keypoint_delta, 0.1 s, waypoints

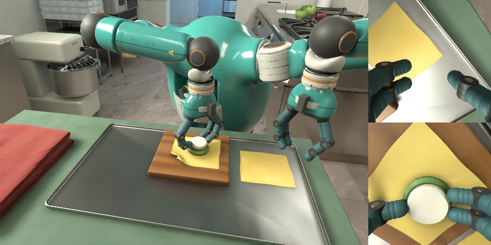R 46 383 553, 1 100 0, 79 -1 61, 39, tips 0 -30 129, 12 25 131, -12 26 131. L 256 324 459, -1 100 0, 59 1 -81, 40, tips 0 29 145, 12 -28 146, -12 -28 147. Camera 427, 1 50 87, 100 -2 0

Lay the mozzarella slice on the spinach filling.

R500501501503500501496501495t500502499i500500500m500499499 L500501500496500503503499496t500500500i500500500m500500500
